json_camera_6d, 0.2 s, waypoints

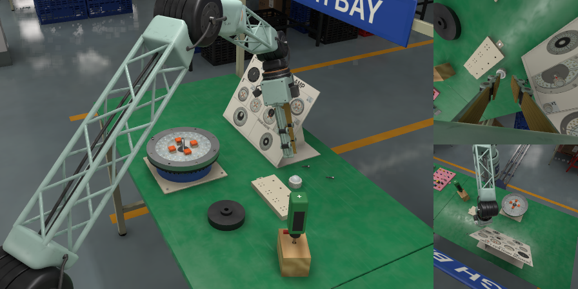R 241 14 1458, 20 95 22, 39 -29 88, 34. Camera 913, -1 -84 -54
{"arm": {"position": [0.241, 0.014, 1.458], "rotation": [-0.900, 0.094, 0.426, 0.385, -0.287, 0.877], "gripper": 0.034}}

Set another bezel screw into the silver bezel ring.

{"arm": {"position": [0.303, 0.027, 1.453], "rotation": [-0.917, 0.008, 0.399, 0.367, -0.378, 0.850], "gripper": 0.034}}
